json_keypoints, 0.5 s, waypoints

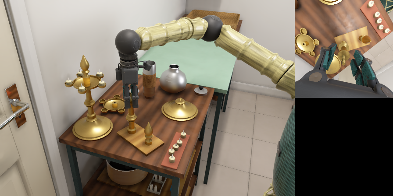R 755 19 171, -1 -1 -100, -46 89 0, 54. Camera 411 822 727, 27 -80 -53, -95 -33 0
{"arm": {"points": [755.7, 19.6, 290.8, 771.9, -13.9, 171.0, 737.9, 51.4, 170.7]}}

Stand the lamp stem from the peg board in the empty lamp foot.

{"arm": {"points": [755.1, 18.9, 273.4, 771.4, -14.1, 153.4, 738.5, 51.1, 153.3]}}
